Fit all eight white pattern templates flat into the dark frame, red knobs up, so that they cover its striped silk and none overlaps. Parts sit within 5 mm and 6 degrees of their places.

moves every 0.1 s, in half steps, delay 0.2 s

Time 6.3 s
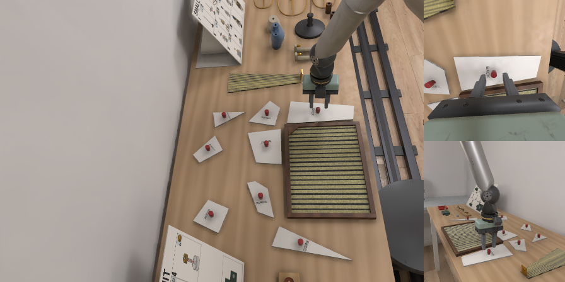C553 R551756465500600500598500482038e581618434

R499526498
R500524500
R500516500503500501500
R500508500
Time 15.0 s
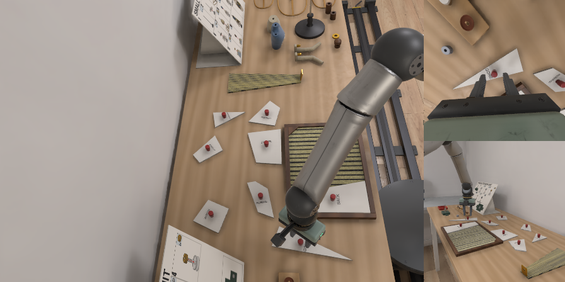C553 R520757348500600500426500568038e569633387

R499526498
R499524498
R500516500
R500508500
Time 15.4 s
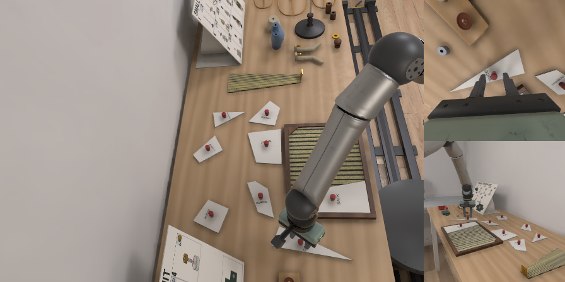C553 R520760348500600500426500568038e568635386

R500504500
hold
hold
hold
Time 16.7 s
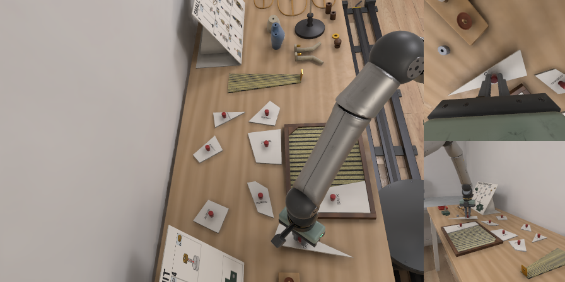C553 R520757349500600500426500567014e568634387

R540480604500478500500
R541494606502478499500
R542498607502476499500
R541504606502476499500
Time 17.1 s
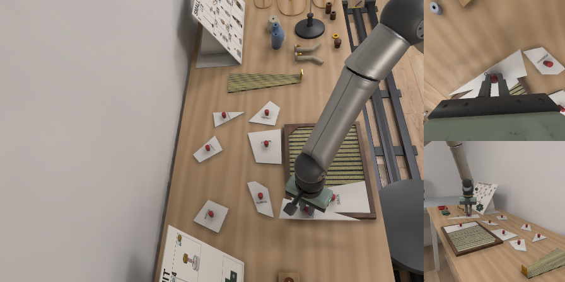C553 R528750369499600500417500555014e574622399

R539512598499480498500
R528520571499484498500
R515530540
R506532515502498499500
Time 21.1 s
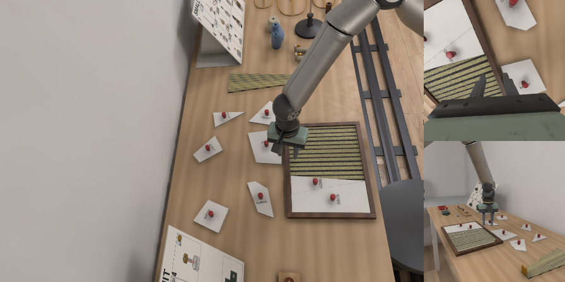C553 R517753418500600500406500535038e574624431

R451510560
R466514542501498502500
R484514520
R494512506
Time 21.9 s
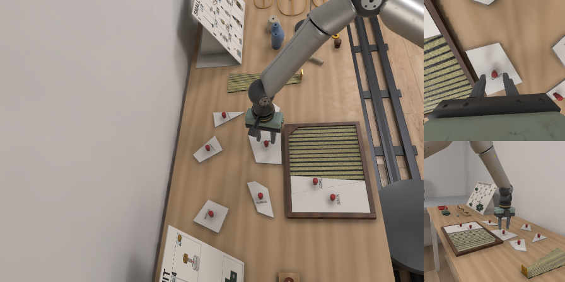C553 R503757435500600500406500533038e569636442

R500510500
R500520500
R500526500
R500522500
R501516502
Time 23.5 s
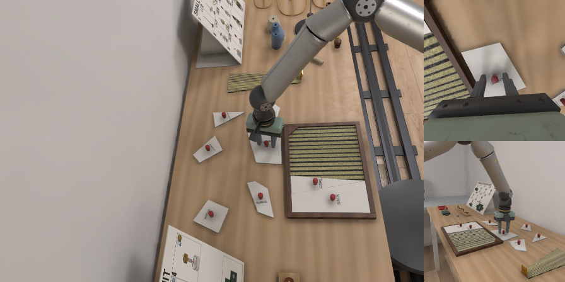C553 R504763435500600500406500533023e567640442

R500488500
R502466499500502500500e516480507
R517452493500514500500e525462500
R539450480498534501500
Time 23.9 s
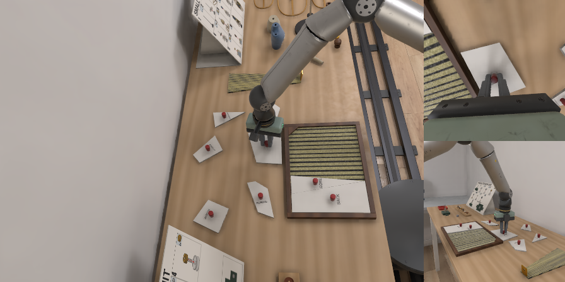C553 R504762435500600500406500533014e567639442

R559460469499550498500
R568476466499560498500
R570490465500562500500
R573494463500562500500
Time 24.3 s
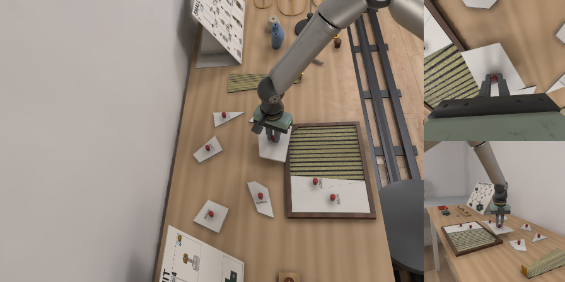C553 R513751430500600500420500560014e576625436

R573498463499564498500
R572500464499564498500
R572500464499564498500
R572498464500564500500
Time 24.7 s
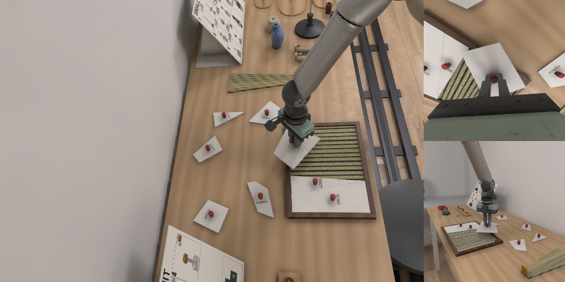C553 R530750422499600500458500591014e581616426

R572500464500562500500
R573502463499562498500
R571506467499560498500
R563512469500556500500
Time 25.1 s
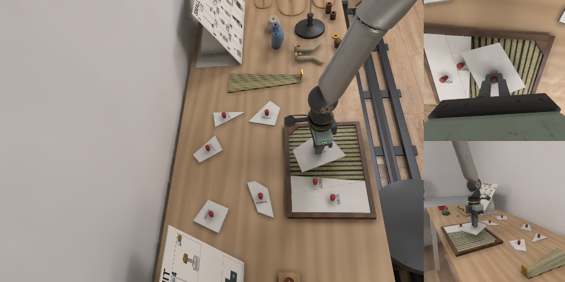C553 R546750414499600500506500600014e587610415

R546520476502542499500
R525528488501520497500
R509528495499506498500
R502520499
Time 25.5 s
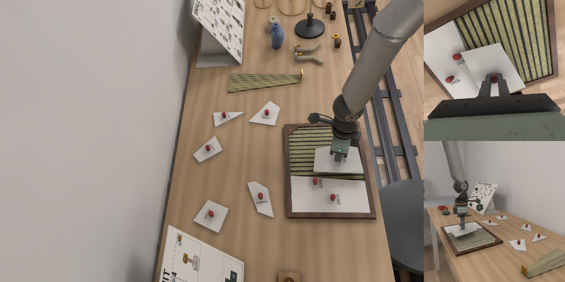C553 R558753409500600500540500592014e588609409

R500510500
R500506500
R500504500
R500504500
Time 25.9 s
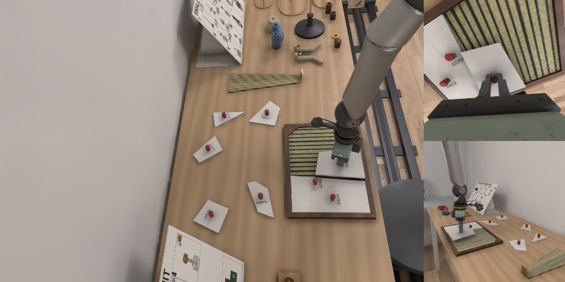C553 R559758408500600500542500591014e584612409

hold
hold
hold
R497500499501502502500
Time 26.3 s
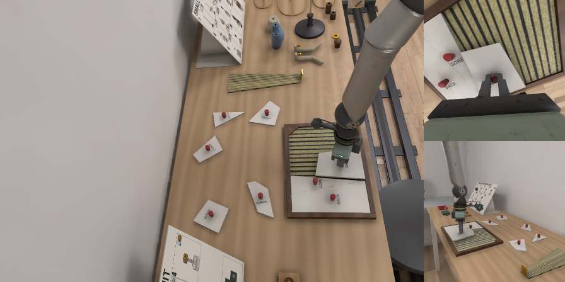C553 R559759408500600500542500591014e583613409

R496502500
R498506501
R500508500
R503508496
R504506495
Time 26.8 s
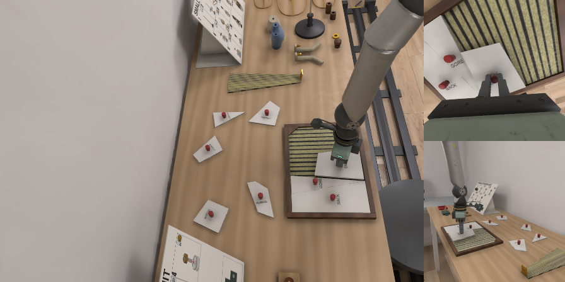C553 R558759408500600500543500590014e583613408

R503504496
hold
hold
R500500500
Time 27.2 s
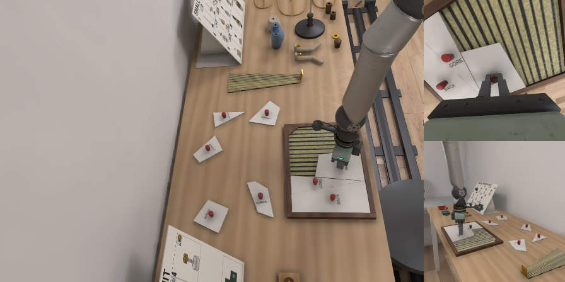C553 R559761407500600500543500590014e581614407

hold
hold
R500500500500500500524
hold
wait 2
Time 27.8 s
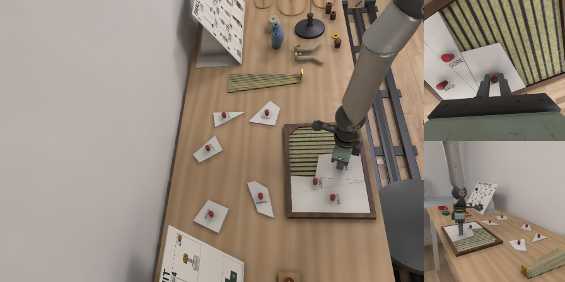C553 R559761407500600500543500590035e581614408

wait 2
R496478497
R486456496500496500500
R453462485501484502500
R414480473502472503500
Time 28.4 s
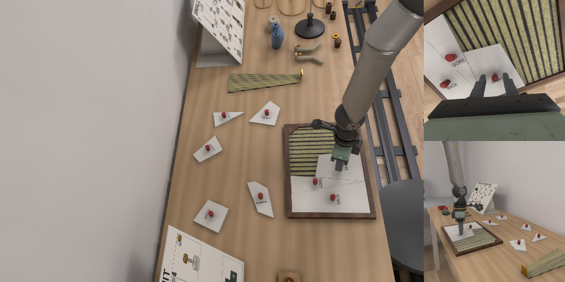C553 R558757407500600500543500590038e583613407

R395492467501466506500
R394496466501464506500
R391498465501464506500
R390500463501464506500
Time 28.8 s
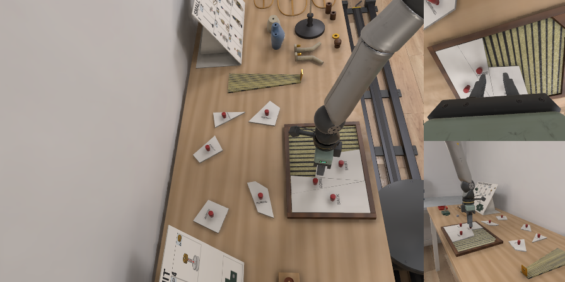C553 R539753401496600501522500598038e583613405

R392500467499466507500
R392502467499466507500
R391500465499464507500
R390500463498464508500
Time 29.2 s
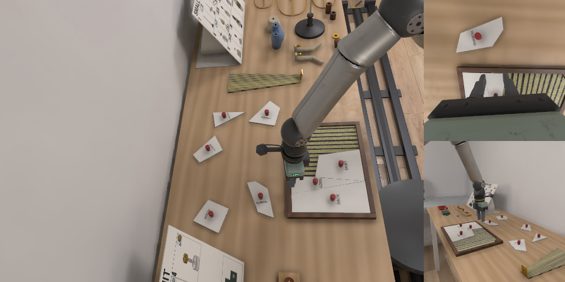C553 R515753393492600500495500600038e575621404

R389500466498466508500
R392500467498466508500
R391500465498464508500
R391502465497464506500
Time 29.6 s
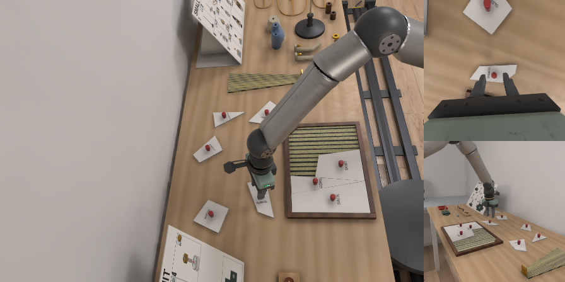C553 R487753384487599495465500594038e562637406

R395504465497466506500
R402504468495468507500
R421508473497474506500
R442516482497482504500
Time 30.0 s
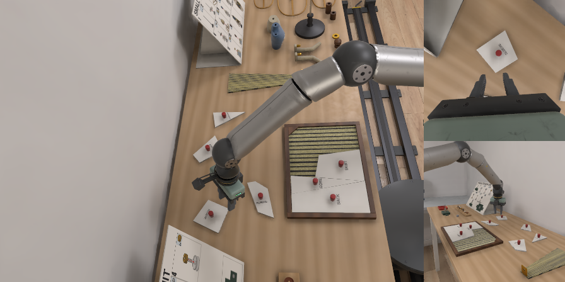C553 R467753377485598490443500582038e555653406

R468516488499490503500
R488514495
R496506497
R500504500498500501500
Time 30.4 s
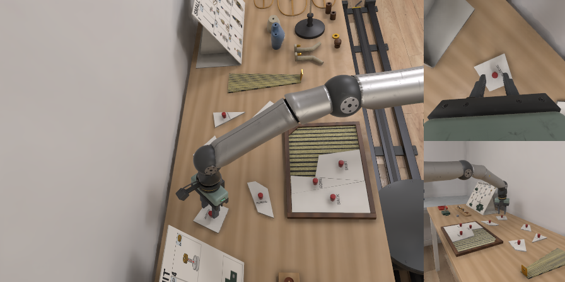C553 R456756374485598487434500575038e550674402

hold
hold
R499510498
R500520500
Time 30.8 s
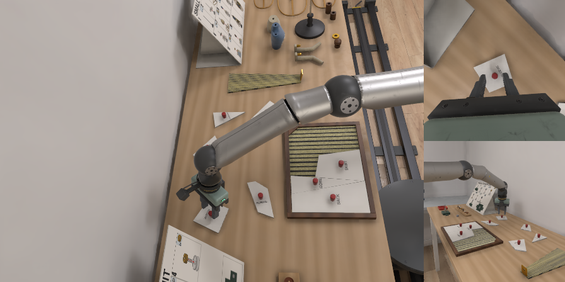C553 R456757374484598486434500575038e550675402

R500526500
R500522500
R500516500
R498510501
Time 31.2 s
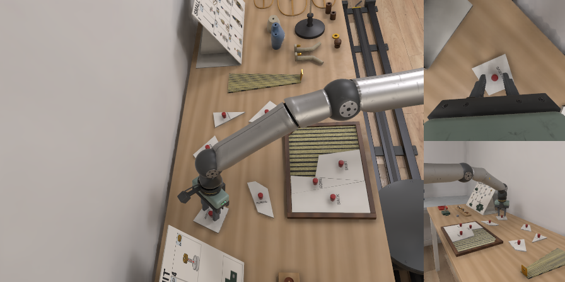C553 R456761374484598486434500575038e550678402

hold
hold
hold
R500500500500500500462
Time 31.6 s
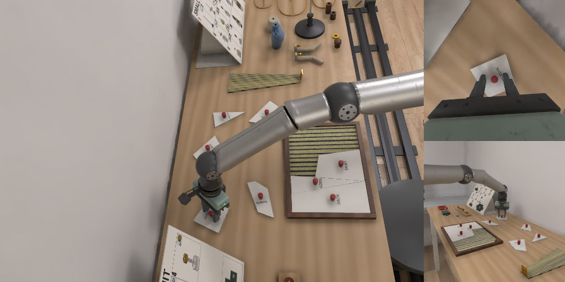C553 R456763374484598486434500575038e550680402

hold
hold
hold
R503486501
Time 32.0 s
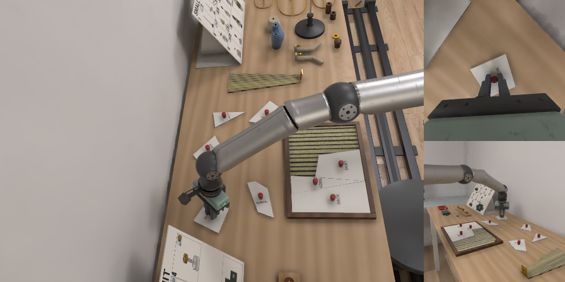C553 R456763374484598486434500575014e550680402

R503464501500502500500
R513448507500516500500
R535450517502538499500
R552462528502554499500
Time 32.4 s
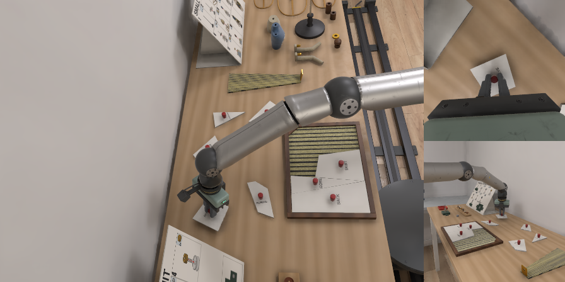C553 R457756374483598487438500579014e551671403

R560478533500564500500
R562490532499566498500
R562494532499566498500
R562498534500566500500
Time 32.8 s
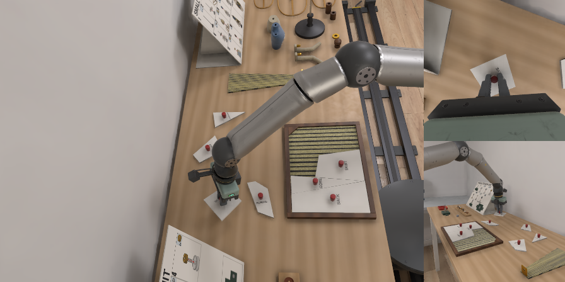C553 R470750381479598496480500598014e558647402

R562500534502568499500
R562500532501568497500
R562502532499566498500
R563500531500566500500
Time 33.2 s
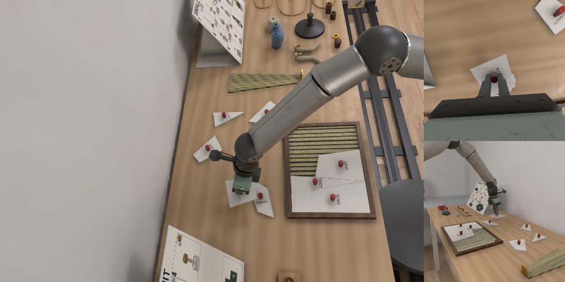C553 R482750388479598505525500597014e563638397

R563500531502566499500
R562500532502566499500
R562500534500568500500
R562500532500566500500
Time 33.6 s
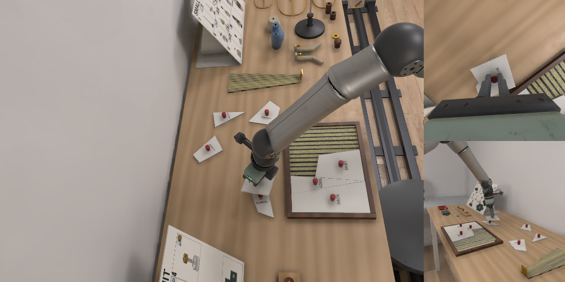C553 R496750395485598515570500572014e570631389

R562500532501566497500
R563500531501566497500
R563500531500566500500
R562500532500566500500
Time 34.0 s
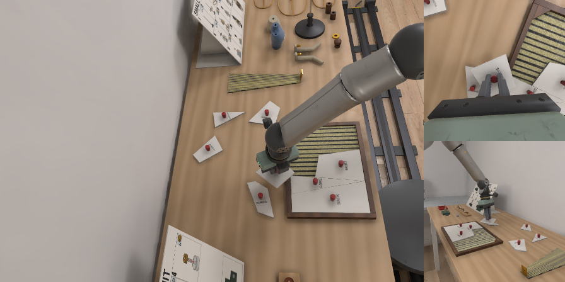C553 R510750403494598520596500527014e574628383

R562502532500566500500e510490497
R560506529500564500500e506492499
R556512526499560498500e502498499
R541520520501544497500e495508498
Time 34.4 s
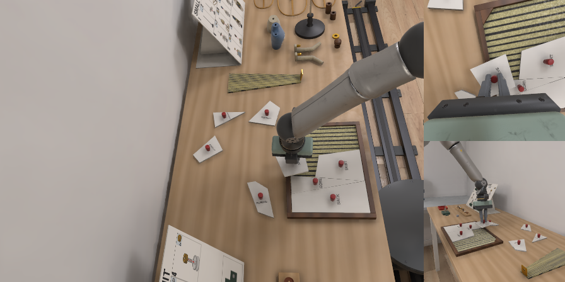C553 R524751410504598520597501476014e578625380

R523530512502524499500
R509530504
R503520501500502500500
R500510500
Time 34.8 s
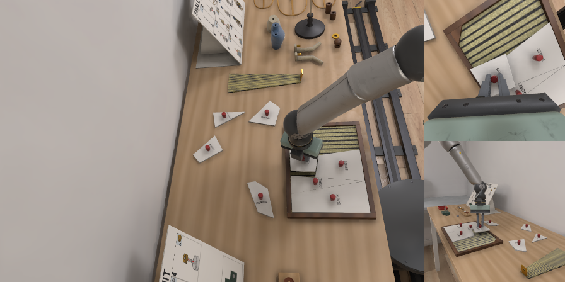C553 R531756413511598518586500450014e576628380

R498506501
R500504500
R500502500
R500502500
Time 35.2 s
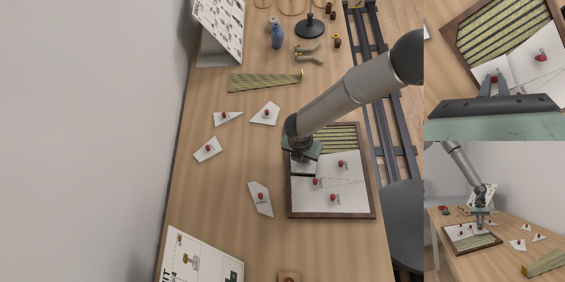C553 R531758414511598518586500449014e575629380

hold
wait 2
R499500498
R497502499
R497506499
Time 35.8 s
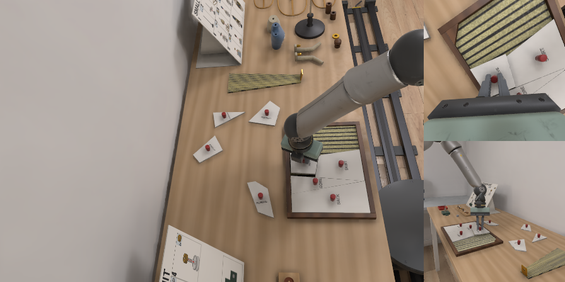C553 R531759413511598518586500449014e575629380

R499508498
R500508496
R498506492
R499504494
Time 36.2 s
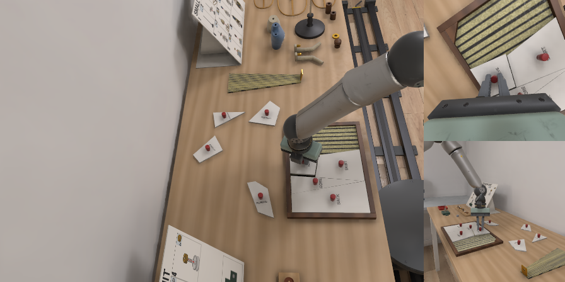C553 R531760413511598518586500449014e574630379

R500502496
hold
hold
hold
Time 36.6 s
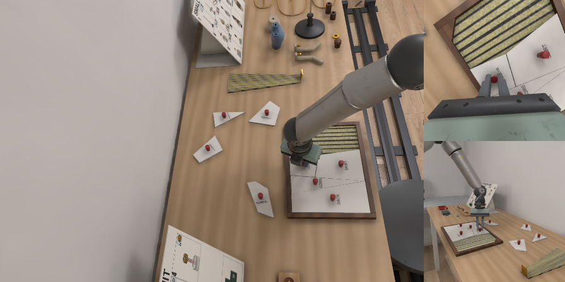C553 R531761412511598518586500449014e574631379

hold
R500500500500500500524
hold
hold
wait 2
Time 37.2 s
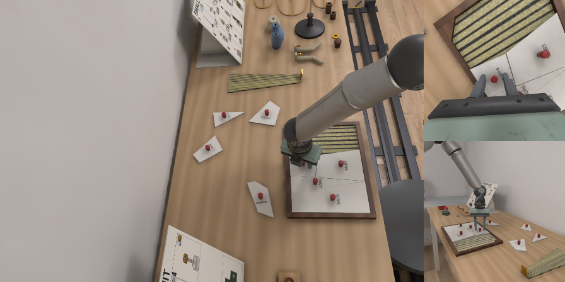C553 R531761412511598518586500449038e574631379

hold
R497478499
R489456492498500501500
R458462471493500504500
R427478447490500506500
R411492435488500507500
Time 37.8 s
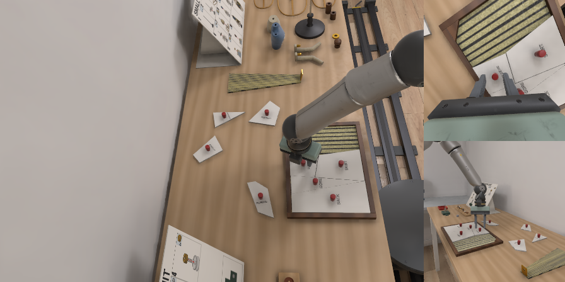C553 R530756411510598518586500449038e576628379

R408498435486500508500
R409502436486500508500
R414504441487500510500
R430510450489500509500
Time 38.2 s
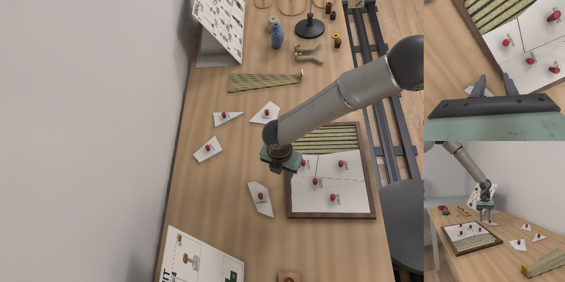C553 R509753396505600507586500449038e571635379

R451516466491500505500
R474516482
R492512493
R498506501
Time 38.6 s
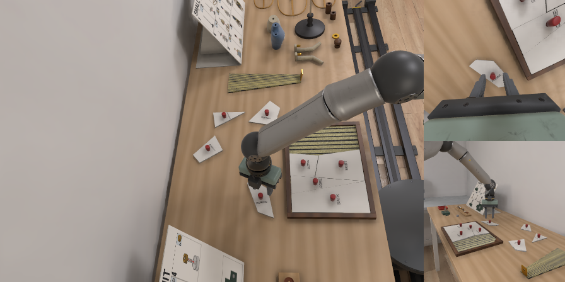C553 R495755386501600500586499449038e566642380

hold
hold
R500500500
R500502500
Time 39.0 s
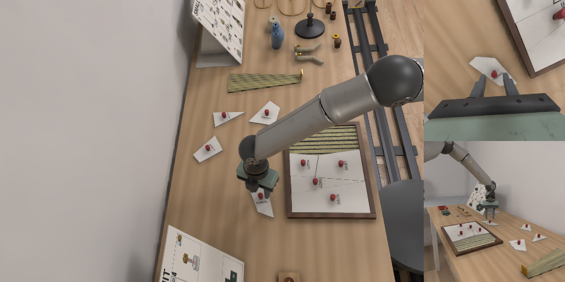C553 R495757386500600500586500449038e566642380

R500510500
R500520500
R500524500
R500524500
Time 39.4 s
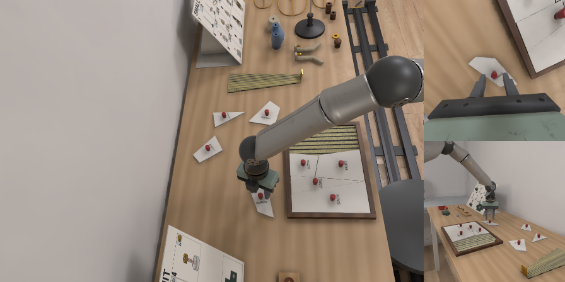C553 R495758386500600500586500449038e565643380

R500518500
R500510500
hold
hold
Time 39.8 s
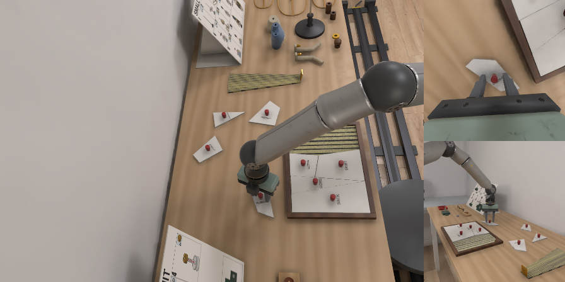C553 R495763386500600500586500449038e564646380

hold
R500500500500500500462
hold
hold
hold
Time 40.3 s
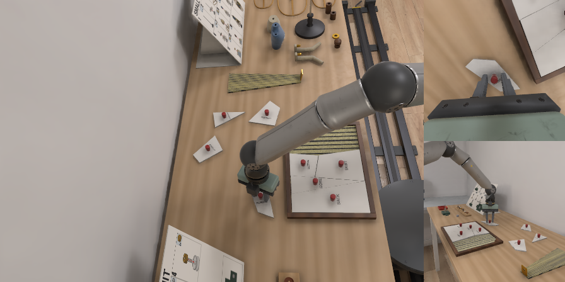C553 R495763386500600500586500449014e564646380

R502488499
R503464501500498500500
R515450519500486500500
R535448547500468500500
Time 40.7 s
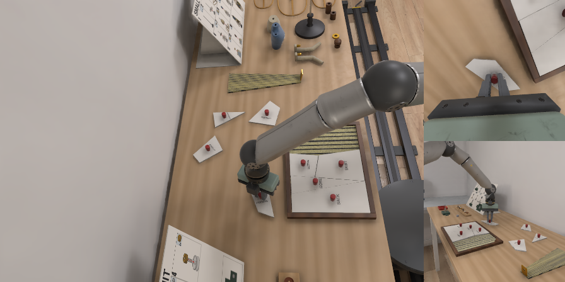C553 R495759386500600500587500450014e565643380

R553458569500452500500
R566476580500442500500
R569492585499438498500
R569498587499438498500
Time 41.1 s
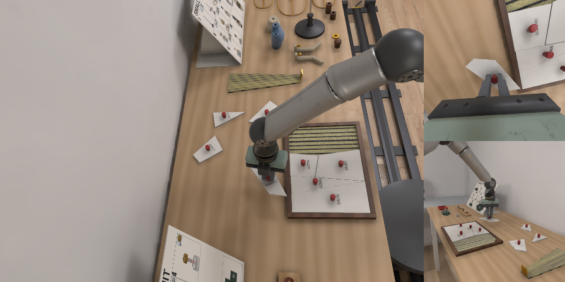C553 R506751400499600500598501482014e571629390

R569498587500438500500
R569498587502438499500
R569500587502438499500
R569502587500438500500
